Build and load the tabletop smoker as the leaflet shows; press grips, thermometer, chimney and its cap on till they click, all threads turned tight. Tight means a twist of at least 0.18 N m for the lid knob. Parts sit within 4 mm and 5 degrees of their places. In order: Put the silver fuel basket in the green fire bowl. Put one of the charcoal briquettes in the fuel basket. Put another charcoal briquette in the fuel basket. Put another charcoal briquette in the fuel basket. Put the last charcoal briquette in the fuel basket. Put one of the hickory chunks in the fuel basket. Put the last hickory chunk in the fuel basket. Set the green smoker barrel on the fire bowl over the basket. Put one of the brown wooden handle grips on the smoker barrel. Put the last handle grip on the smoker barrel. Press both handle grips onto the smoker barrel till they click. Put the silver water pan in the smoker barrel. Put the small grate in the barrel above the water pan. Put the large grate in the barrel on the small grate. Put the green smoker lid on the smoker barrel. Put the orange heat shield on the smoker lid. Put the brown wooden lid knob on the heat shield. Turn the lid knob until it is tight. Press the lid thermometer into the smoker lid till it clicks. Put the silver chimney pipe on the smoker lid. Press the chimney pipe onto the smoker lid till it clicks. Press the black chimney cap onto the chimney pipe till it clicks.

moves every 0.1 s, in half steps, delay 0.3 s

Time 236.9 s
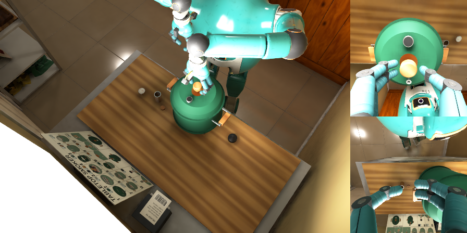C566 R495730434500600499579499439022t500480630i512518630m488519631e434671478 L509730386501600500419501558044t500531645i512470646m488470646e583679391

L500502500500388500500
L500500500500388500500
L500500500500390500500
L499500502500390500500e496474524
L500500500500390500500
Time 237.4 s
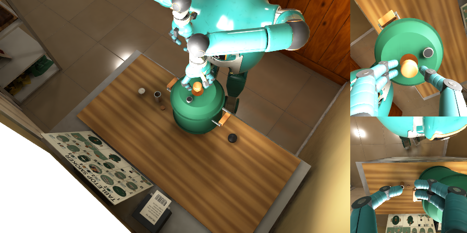C566 R495730434500600499579499439022t500480630i512518630m488519631e434671478 L509730386501600500408501460044t500531645i512470646m488470646e583673395

L500500500498390499500
L500504500500388500500
L500500500499388502500e488474532
L500500500500390500500t500496500i500503500m500504500
L500498500500390500500i500504500
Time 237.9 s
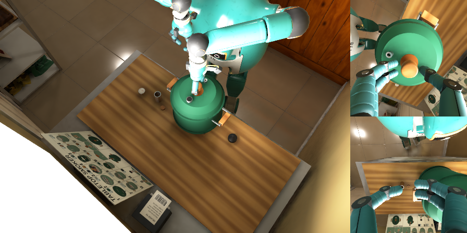C566 R495730434500600499579499439022t500480630i512518630m488519631e434671478 L509730387501600500487500401044t500531645i512470646m488470646e582667402

L500500500500390500500t500496500m500504500e494488519
L500500500498390499500t500496500i500504500m500504500
L501502498500396500500t500496500i500504500m500504500
L500500500500434500500t500496500m500504500
Lt500496500i500504500m500504500
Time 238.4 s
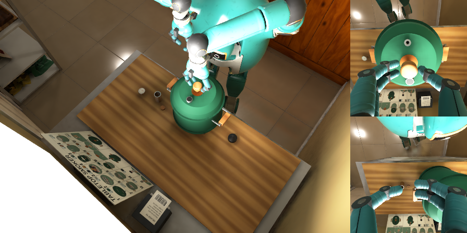C566 R495730434500600499579499439022t500480630i512518630m488519631e434671478 L508730387501600500579500439037t500528645i512473646m488473646e579662409

Lt500501500m500504500
L500500500i500503501m500499500
Li500503501
Li500504500
Lt500494499i500504499m500505499
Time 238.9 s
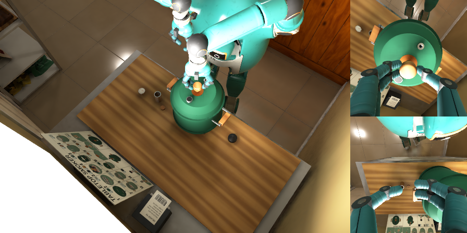C566 R495730434500600499579499439022t500480630i512518630m488519631e434671478 L509730386501600500599499484030t500525646i512478646m488477647e577660413

Lt500483494i500512495m500514496
Lt500481494i500513495m500515496
Lt500481492i500515494m500515495
Lt500478491i500517494m500518494
Lt500477490i500518493m500519493
Lt500476490i500519493m500520493
L500500500500502500500
L501506498500514500500
L501512498500532500500
L501516498500558500500t500474488i500520492m500521492
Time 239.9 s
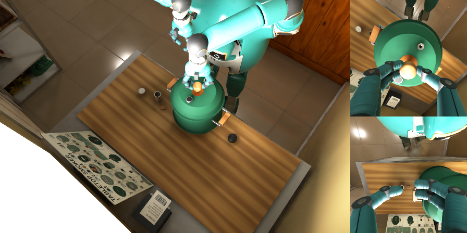C566 R495730434500600499579499439022t500480630i512518630m488519631e434671478 L509730387501600500599499483025t500522645i512482646m488479646e577660413

L499516497501580498500t500471486i500522491m500524491
L499516497501590498500t500468484i500525489m500526489
L499514497501592498500t500467483i500526489m500528489
L497512497501592498500m500528488
L497510497501590498500
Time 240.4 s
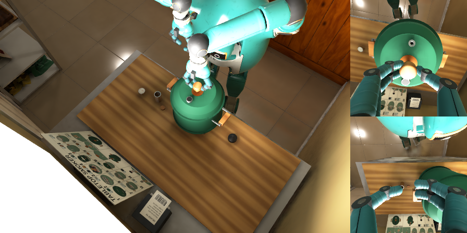C566 R495730434500600499579499439022t500480630i512518630m488519631e434671478 L509730386500600500580500440025t500522644i512482646m488479646e579662409

L497510497501590498500
L496512498501592498500
L496512498501592498500
L494510498500592500500
L494512499500592500500
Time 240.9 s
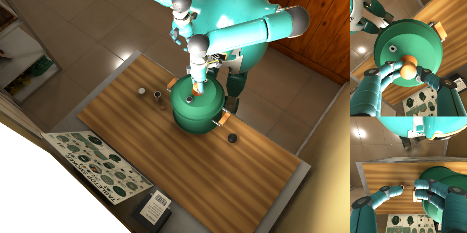C566 R495730434500600499579499439022t500480630i512518630m488519631e434671478 L509730386501600500509500400024t500522644i512482646m488479646e582667402

L494512499501592498500
L496510500501590498500
L495510502500590500500
L495512502500592500500
L495512502501592498500
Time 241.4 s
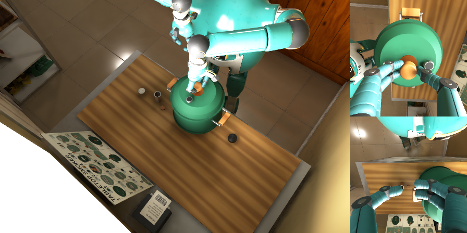C566 R495730434500600499579499439022t500480630i512518630m488519631e434671478 L509730386501600500431501427024t500522644i512482646m488479646e583673396

L495512502501592498500
L495512502501592498500
L497512503500592500500
L497512503500592500500
L497512503501592498500
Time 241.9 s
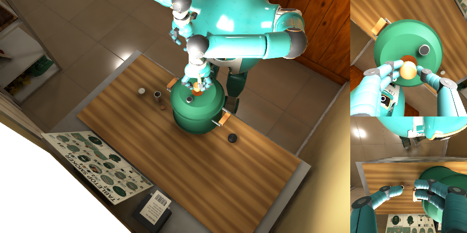C566 R495730434500600499579499439022t500480630i512518630m488519631e434671478 L508730386501600500400501502024t500521644i512482646m488479646e583679391

L498512504501592498500
L498512504501592498500
L498512504501592498500
L498512504501590498500
L499512502501590498500
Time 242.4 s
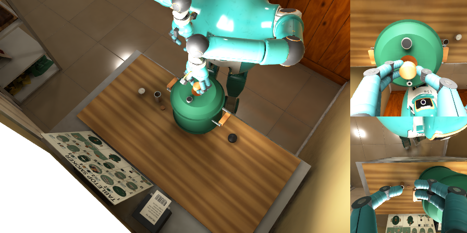C566 R495730434500600499579499439022t500480630i512518630m488519631e434671478 L508730386500600500435500576024t500521644i512482646m488479646e582685388

L499512502501592498500
L499512502501592498500
L500512500501592498500
L500512500501592498500
L500512500501592498500
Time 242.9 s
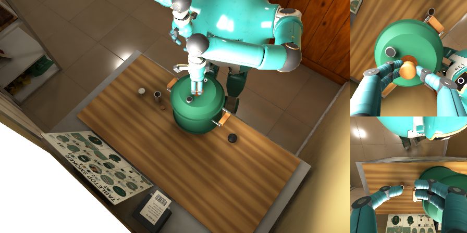C566 R495730434500600499579499439022t500480630i512518630m488519631e434671478 L508730387500600500513500599024t500521644i512482646m488479646e581690385

L500514500501592498500
L501512498501592498500
L501512498501574498500
L499512497501538498500
L499512497501512498500
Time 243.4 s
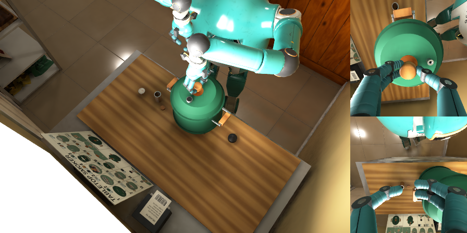C566 R495730434500600499579499439022t500480630i512518630m488519631e434671478 L508730387500600500582500557024t500522644i512482646m488479646e580694383

hold
hold
L499506497t500481492i500515495m500517494
L499508497t500498500i500502500m500502500e503492503
L501504498t500501500i500499500m500499500e505486504
L502500496499492497500t500502500i500497500m500497500e504482506
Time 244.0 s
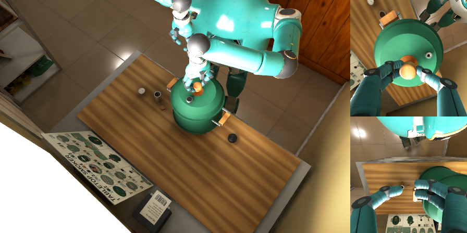C566 R495730434500600499579499439022t500480630i512518630m488519631e434671478 L509730387500600500594500534024t500522644i512482646m488479646e580696383

L502500496499454497500t500503500i500497500m500497500
L501498498500414500500t500506500i500491500m500494500e503492503
L503498499499394502500t500507500i500490500m500494500
L503500499499390502500t500504500
L500502500500390500500i500496500
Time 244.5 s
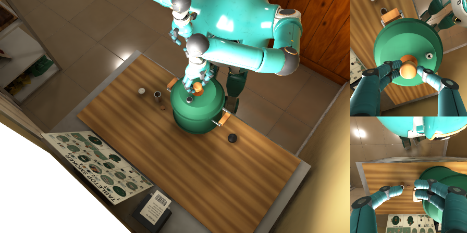C566 R495730434500600499579499439022t500480630i512518630m488519631e434671477 L509730386501600500588499547031t500525645i512479646m488476646e580693384

L497502501500390500500t500500501i500499500
L498502499499388502500
L500500500499388502500e508474512
L502500501499390502500
L500500500500390500500
